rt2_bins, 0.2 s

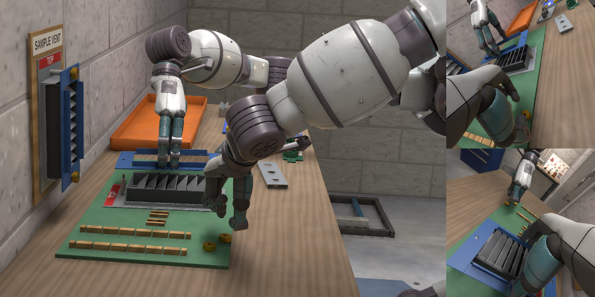R 826 168 106, 1 -1 -100, -6 100 -1, 98, tips 21 0 153, 30 117 155, 6 118 154. L 694 428 47, 0 -5 -100, -50 86 -4, 17, tips 24 -32 133, 26 -84 135, 8 -54 93. Base. Camera 688 1595 512, 1 -96 -26, -100 -3 5

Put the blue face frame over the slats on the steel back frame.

0 124 147 125 128 127 125 78 128 129 128 127 126 128 128 128 128 129 127 119 128 128 128 218 128 128 128 128 128 128 128 128 128 128 128 128
